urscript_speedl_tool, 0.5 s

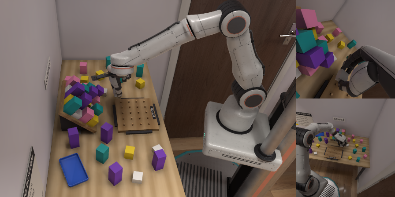R -47 803 960, 15 98 9, -28 -4 96, 30, tips 21 40 176, 34 91 178, 9 92 177, -15 61 79, -31 60 72. Base. Camera 892, 8 66 75, 99 -12 0

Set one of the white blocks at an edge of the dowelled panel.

speedl(in_tool([-0.008, -0.080, 0.044, 0.04, -0.01, 0.21]), a=5)
rq_move(227)
set_thumb([0.000, 0.000, 0.000])
set_index([0.000, 0.000, 0.000])
set_middle([0.000, 0.000, 0.000])
set_ring([0.000, 0.000, 0.000])
set_little([0.000, 0.000, 0.000])
set_base([0.000, 0.000, 0.000])
